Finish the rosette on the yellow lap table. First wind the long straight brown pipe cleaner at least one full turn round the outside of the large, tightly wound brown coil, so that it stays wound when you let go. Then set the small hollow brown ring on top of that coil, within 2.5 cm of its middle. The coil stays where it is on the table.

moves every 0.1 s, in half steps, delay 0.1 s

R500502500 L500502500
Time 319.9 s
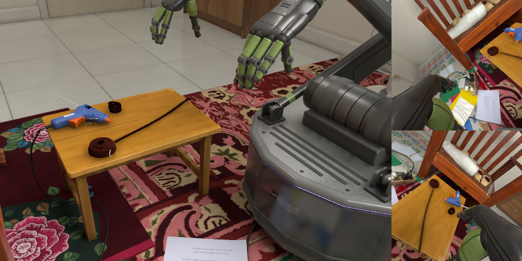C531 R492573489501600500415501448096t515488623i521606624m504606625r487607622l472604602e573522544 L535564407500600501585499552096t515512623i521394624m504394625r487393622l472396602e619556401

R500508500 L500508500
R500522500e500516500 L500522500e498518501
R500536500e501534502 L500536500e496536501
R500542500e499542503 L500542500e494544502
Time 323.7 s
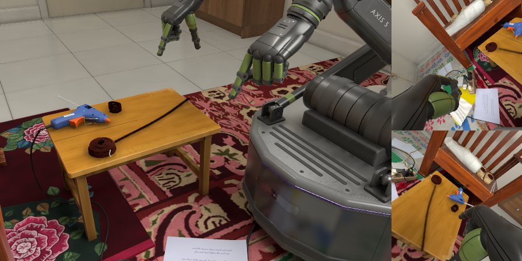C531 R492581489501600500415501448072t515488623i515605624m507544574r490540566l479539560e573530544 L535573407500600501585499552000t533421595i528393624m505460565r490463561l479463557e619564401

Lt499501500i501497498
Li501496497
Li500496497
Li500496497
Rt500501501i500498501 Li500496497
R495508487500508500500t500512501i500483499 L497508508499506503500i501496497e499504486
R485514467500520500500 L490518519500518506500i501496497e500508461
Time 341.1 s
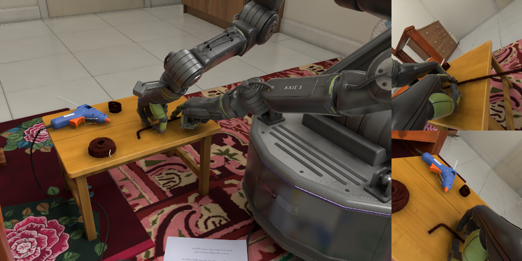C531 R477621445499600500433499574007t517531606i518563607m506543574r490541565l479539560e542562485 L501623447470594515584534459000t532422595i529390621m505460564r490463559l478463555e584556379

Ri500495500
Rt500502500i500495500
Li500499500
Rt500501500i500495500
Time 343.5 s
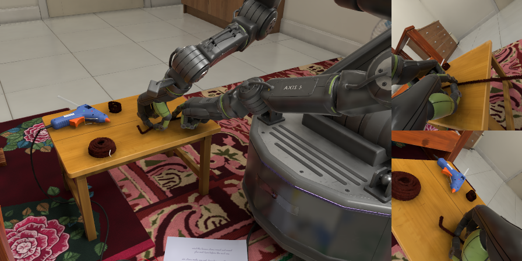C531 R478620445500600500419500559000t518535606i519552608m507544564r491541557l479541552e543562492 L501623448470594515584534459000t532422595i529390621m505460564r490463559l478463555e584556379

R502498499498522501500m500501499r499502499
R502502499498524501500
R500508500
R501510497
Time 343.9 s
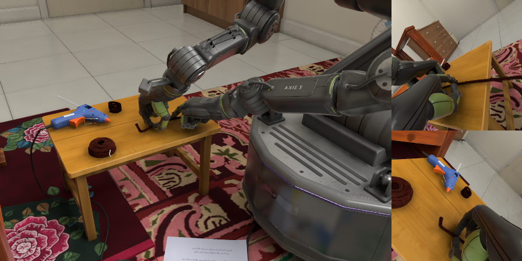C531 R478620445500600500429500570000t518535606i519552608m507545563r490543556l478542551e543562488 L501623447470594515584534459000t532422595i529390622m505460564r490463559l478463555e584556379

R504506494
R507502491
hold
hold
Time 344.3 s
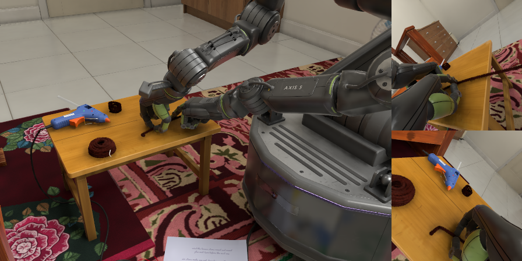C531 R479620444500600500429500570000t518535606i519552608m507545563r490543556l478542551e544563486 L501623447470594515584534459000t532422595i529390622m505460564r490463559l478463555e584556379

hold
R500496500
R500490500500496500500 Li500501500
R499492503500488500500
R497500503500480500500
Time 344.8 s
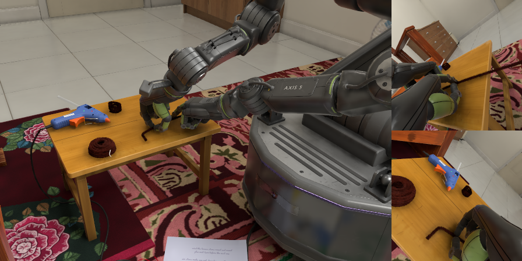C531 R479619443500600500427500569000t518535606i519552608m507545563r490543556l478542551e544563487 L501623447470594515584534459000t532422595i529390621m505460564r490463559l478463555e584556379

R497504503501476502500
R501506502500476500500e493492531
R501508502500478500500
R500508500500478500500
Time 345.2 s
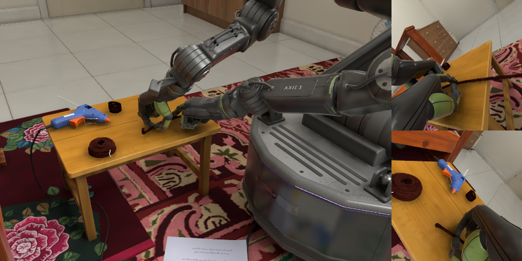C531 R478619444500600500417500555000t518535606i519552608m507545563r490543556l478542551e543561493 L501623447470594515584534459000t532422595i529390621m505460564r490463559l478463555e584556379

R502506499500486500500
hold
R500502500
hold
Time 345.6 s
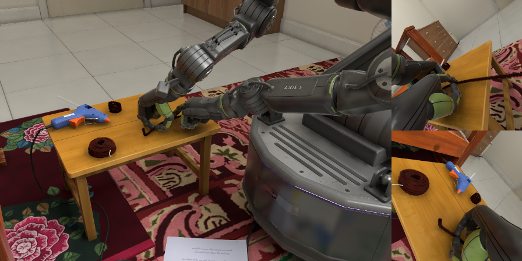C531 R478620444500600500413500548000t518535606i519552608m507545563r490543556l478542551e543561495 L501623447470594515584534459000t532422595i529390621m505460564r490463559l478463555e584556380

R498502501500502500500
R498500501500518500500
R499498503500534500500
R502500499498538501500
R502504499500536500500
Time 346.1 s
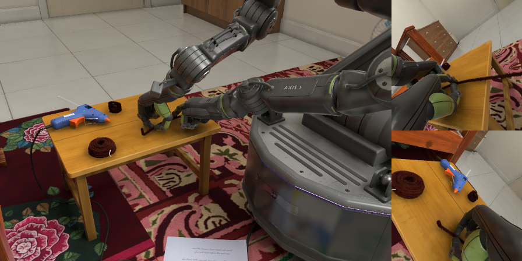C531 R478620444500600500422500562000t518535606i519552608m507545563r490543556l478542551e543562489 L501623447470594515584534459000t532422595i529390621m505460564r490463559l478463555e584556380

R502504499500522500500
hold
hold
hold
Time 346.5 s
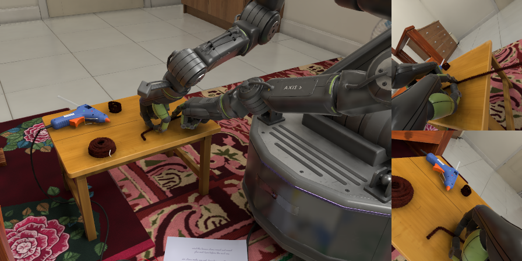C531 R479620444500600500430500572000t518535606i519552608m507545563r490543556l478542551e544563486 L501623447470594515584534459000t532422595i529390621m505460564r490463559l478463555e584556379

Rt500507497i501494496m500500501r500500501
Rt500503498i500501498m500500502r500499502l501498502
Rt500498500i499508500m500499506r500499505l500499504
Rt500496501i499511500m500499510r500498505l500498505
R500502500t500495501i499510500r500499504
Rt500498500i499505500l500500502
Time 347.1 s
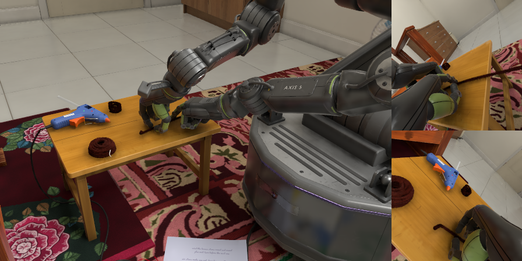C531 R479620444500600500430500572007t518531607i518562608m507544572r490541561l478539556e544563486 L501623447470594515584534459000t532422595i529390621m505460564r490463559l478463555e584556379

Ri500501500m499500502r500500502l501500502
Rr500500502
R496502495m500500501r500500502l501500502
R490500487r500500502
R486500480l500500501 Li499500501
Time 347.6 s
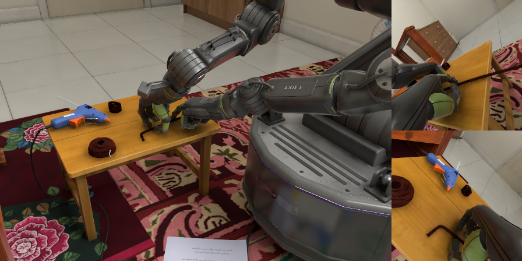C531 R478620443500600500430500572008t518531606i518563608m506544574r490541564l479539558e543563484 L501623447470594515584534459000t532422595i529390621m505460564r490463559l478463555e584556379

R483502479l500500501
R486504486r500499501
R493502494 Li500502500
R499502498 Li500503501
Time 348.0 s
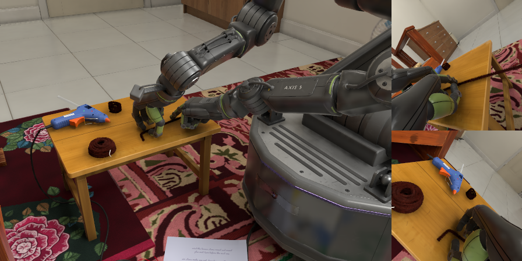C531 R475620440500600500430500572007t518531606i518563608m506544574r490541566l478539560e540562480 L501623447470594515584534459000t532422595i528389622m505460564r490463559l478463555e584556379

Li500502500
Li501500500
Rt500505500i500495500
Li500501500
Ri500495500 Li500501500
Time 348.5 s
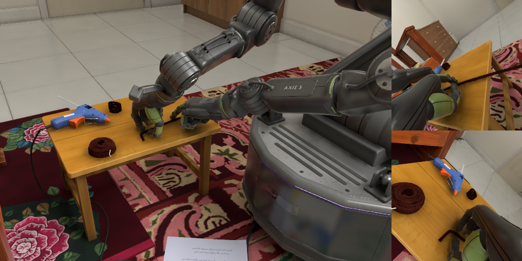C531 R475620439500600500430500572004t518533606i518561608m506544574r490540566l478539560e540562480 L501623447470594515584534459000t532422595i529389621m505460564r490463559l478463555e584556379

Ri501495500
Ri501495500 Li500501500
Rt500496500i501495500
Ri501495499
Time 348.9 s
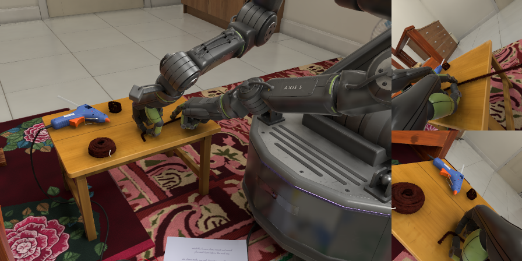C531 R475620439500600500430500572000t518536606i519556608m507544574r490540566l478539560e540562480 L501623447470594515584534459000t532422595i529390621m505460564r490463559l478463555e584556380

Ri501495499
Ri500495499 Li500502501
Ri500496499
Rt500503499i500498499
